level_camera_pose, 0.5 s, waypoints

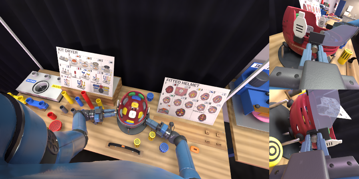R 92 842 314, -81 5 58, 5 -99 15, 17. L -142 831 373, 99 7 14, 15 -8 -99, 17. Base. Head 14 56. Camera 971, 0 83 56, 100 0 0
R523710328419505558505401515017 L464708343599507514515492401017 B500500500 E500500

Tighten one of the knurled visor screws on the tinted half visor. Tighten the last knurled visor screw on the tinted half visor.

R523711329419507558503401516029 L464708343599507514515492401030
